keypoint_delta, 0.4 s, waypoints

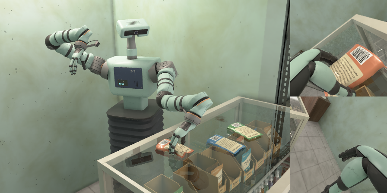R -350 277 1341, 0 100 0, -35 0 -94, 81, tips 13 -10 103, 18 89 104, 3 90 105. L 109 517 930, -15 98 8, 64 4 77, 66, tips 13 0 105, 18 -78 106, 4 -79 105. Camera 530, -1 31 95, 100 3 0

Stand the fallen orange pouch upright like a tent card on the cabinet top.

R501500499 L481485515526504458544505483t500496501i500503500m500501500
